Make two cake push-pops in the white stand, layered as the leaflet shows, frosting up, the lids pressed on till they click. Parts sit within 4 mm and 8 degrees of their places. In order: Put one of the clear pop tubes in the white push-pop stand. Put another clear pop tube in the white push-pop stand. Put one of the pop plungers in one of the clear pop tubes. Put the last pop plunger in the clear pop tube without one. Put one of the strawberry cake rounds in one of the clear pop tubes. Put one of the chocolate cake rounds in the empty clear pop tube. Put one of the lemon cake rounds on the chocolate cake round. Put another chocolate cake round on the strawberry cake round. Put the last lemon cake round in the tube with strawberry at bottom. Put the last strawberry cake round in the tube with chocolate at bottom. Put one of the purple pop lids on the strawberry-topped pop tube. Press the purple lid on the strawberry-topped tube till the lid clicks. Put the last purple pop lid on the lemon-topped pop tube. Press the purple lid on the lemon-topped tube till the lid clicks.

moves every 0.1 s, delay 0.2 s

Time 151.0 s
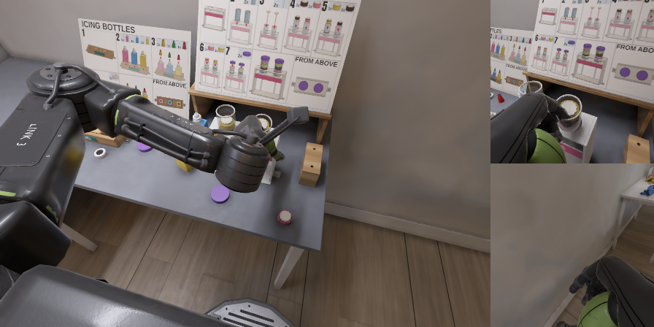C553 R639586323495579561600500508026t515518624i515575626m506543574r490540566l479539559e631562216 L515602344550580533544509411043t515493624i513413625m507456574r490460566l479461560e430559329 E515552

hold
hold
L497506492
L497504494
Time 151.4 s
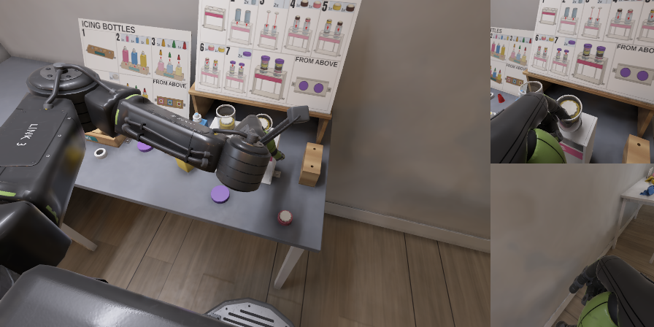C553 R639586323495579561600500508026t515518624i515575626m506543574r490540566l479539559e631562216 L515602344550580533544509411043t515493624i513413625m507456574r490460566l479461560e430559329 E515552

L497502497
L497499498496499500500
L497497499i502526495
L498494501i502523495
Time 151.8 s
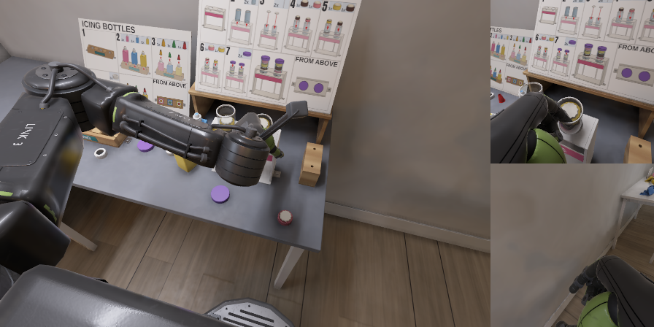C553 R639586323495579561600500508026t515518624i515575626m506543574r490540566l479539559e631562216 L514601345550581532544508411040t515493624i513420625m507456574r490460566l479461560e429559329 E515552

L498491501i502519496
L498489501i501514497
L499488502i500507499
L499486502i499501500
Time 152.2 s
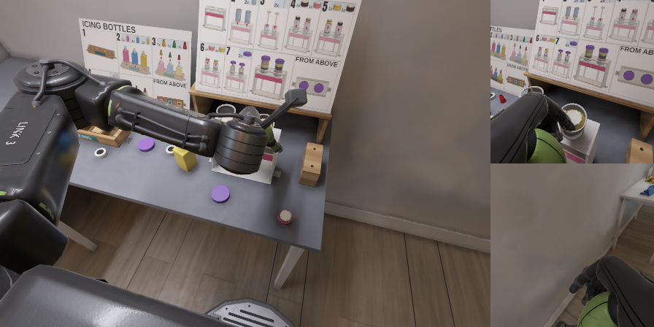C553 R639586323495579561600500508026t515518624i515575626m506543574r490540566l479539559e631562217 L514598347550581530545506411033t515493624i515433623m507456574r490460566l479461560e428557329 E515552

R499499500 L499484503i498492502e499488501
Re500502501 L499484503i499481502
L499484501i500481501
L499485500i501486500
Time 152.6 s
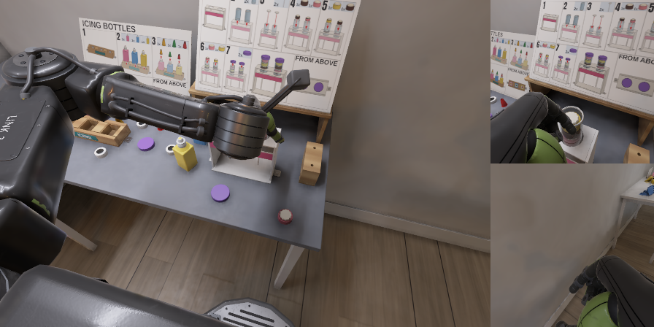C553 R639586324495579561600501508026t515518624i515575626m506543574r490540566l479539559e631563218 L514591349550581530545506411035t515493624i514428625m507456574r490460566l479461560e427552330 E515552

L498493499
hold
hold
hold
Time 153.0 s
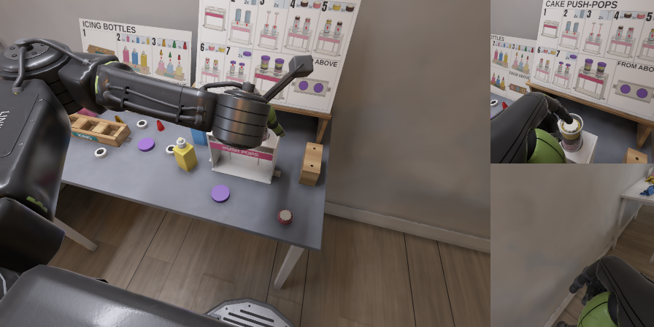C553 R639586324495579561600500508026t515518624i515575626m506543574r490540566l479539559e631563218 L514588349550581530545506411043t515493624i515414625m507456574r490460566l479461560e427550330 E515552

L500510492500501499500t500498500i500501500
L502522483500503499500
L502532476500504499500
L502536473499504499500
L503539471499505498500e508524499
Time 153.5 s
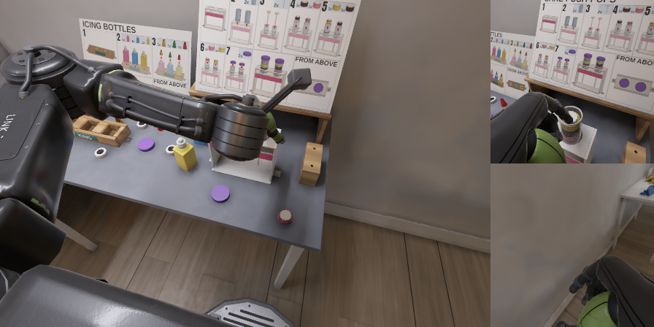C553 R639586324495579561600500508026t515518624i515575626m506543574r490540566l479539559e631563218 L515595344551581529542505410041t515491624i515415625m507456574r490460566l479461560e428556330 E515552

L504539470499505498500
L503539471499505498500
L503540471499505499500
L503538472499505499500e502545487
